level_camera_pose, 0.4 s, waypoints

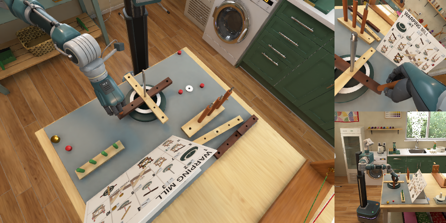R -140 564 288, -7 99 9, 62 12 -77, 11, tips 16 32 124, 20 58 124, 3 59 124, -12 73 122, -28 75 110. Base. Camera 726, 8 91 41, 100 -9 0
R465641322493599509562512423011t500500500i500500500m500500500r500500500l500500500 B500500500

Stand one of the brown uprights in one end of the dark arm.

R465645322493599510562512423000t498511496i500499500m501491496
